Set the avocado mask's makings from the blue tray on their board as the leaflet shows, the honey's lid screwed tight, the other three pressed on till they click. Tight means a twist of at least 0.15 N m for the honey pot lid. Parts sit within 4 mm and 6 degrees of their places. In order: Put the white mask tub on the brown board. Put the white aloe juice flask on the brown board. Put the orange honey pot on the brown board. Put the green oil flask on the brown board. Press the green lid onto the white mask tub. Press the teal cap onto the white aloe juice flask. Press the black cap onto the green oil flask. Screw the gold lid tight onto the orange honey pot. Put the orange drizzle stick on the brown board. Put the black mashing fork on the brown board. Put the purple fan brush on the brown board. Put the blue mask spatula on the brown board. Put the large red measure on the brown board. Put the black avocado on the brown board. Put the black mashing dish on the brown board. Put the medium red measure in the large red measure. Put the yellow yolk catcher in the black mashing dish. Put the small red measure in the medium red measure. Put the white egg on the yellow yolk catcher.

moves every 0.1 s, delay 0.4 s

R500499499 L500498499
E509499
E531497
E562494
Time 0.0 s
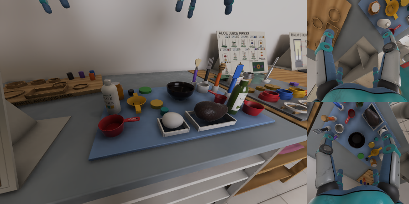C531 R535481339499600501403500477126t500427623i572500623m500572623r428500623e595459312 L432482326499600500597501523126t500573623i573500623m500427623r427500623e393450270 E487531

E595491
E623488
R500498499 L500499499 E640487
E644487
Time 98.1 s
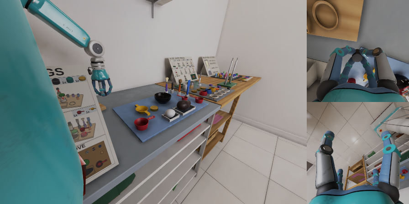C525 R628484207500600501436499577126t500427623i572500623m500572623r428500623e609450140 L427547379499600500473500596018t500514621i516500622m500483622r485500622e402446330 E550525

L436485490
L435485490
L436484490500501500500
L438485490
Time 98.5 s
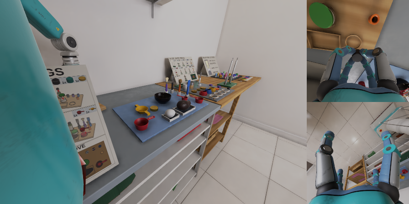C525 R628484207500600501436499577126t500427623i572500623m500572623r428500623e609450140 L399541375500600500473500596018t500514621i516500622m500483622r485500622e399438322 E550525

L441487490
L452490492
R500499500 L465492494
L481495497
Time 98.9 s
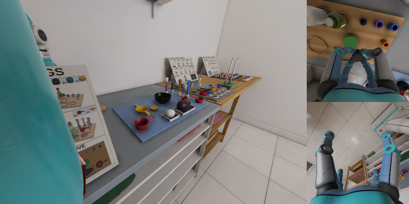C525 R628484207500600501436499577126t500427623i572500623m500572623r428500623e609450140 L372535370500600500473500596018t500514621i516500622m500483622r485500622e396437318 E550525

hold
hold
hold
hold
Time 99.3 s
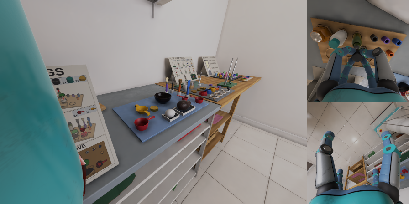C525 R628484207500600501436499577126t500427623i572500623m500572623r428500623e609450140 L357531368500600500473500596018t500514621i516500622m500483622r485500622e394440319 E550525

hold
hold
L499499499
hold
L500499500
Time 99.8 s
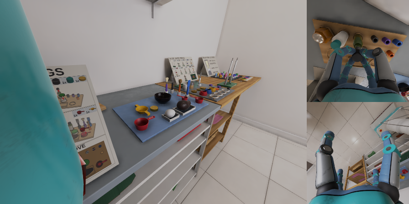C525 R628484207500600501436499577126t500427623i572500623m500572623r428500623e609450140 L357532368500600500474500596018t500514621i516500622m500483622r485500622e394440319 E550525

hold
L500500500
L500505500
L501512501499500499500
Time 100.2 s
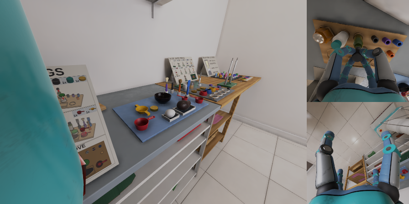C525 R628484207500600501436499577126t500427623i572500623m500572623r428500623e609450140 L356532368500600500473500596018t500514621i516500622m500483622r485500622e394440319 E550525

L501515502498500499500
L501514502
L500511500
L500509499
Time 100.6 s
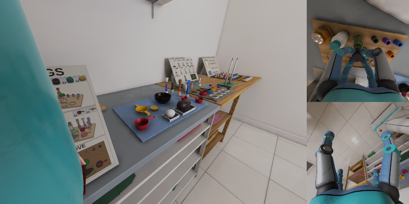C525 R628484207500600501436499577126t500427623i572500623m500572623r428500623e609450140 L357535368500600499473501596018t500514621i516500622m500483622r485500622e395442321 E550525

L499507500
L499506500
L500506500
L500508500
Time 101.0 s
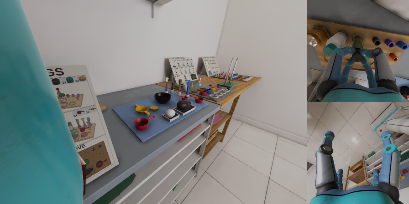C525 R628484207500600501436499577126t500427623i572500623m500572623r428500623e609450140 L357540368500600498473502596018t500514621i516500622m500483622r485500622e395446324 E550525

L500507500499500500500t500472478i460499463m501540462r538499464
hold
L500502500
L500498500t500472479i461499464m501540463r538499465
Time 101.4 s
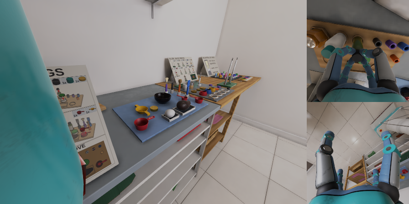C525 R628484207500600501436499577126t500427623i572500623m500572623r428500623e609450140 L356542368500600498473502596018t500514621i516500621m500483622r485500622e395447325 E550525

L500498500
hold
hold
hold
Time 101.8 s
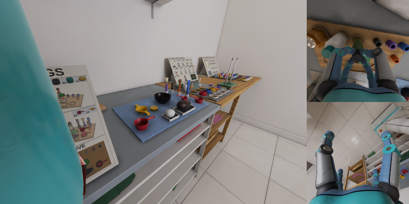C525 R628484207500600501436499577126t500427623i572500623m500572623r428500623e609450140 L357541368500600497474503596018t500514621i516500621m500483622r485500622e395447324 E550525

Lt500478485i467499475m501533474r532499475
Lt500492496i487500494m500513494r513500494
Lt500501500i501500500m500499500r499500500
Lt500502500i502500500m500498500r499500500
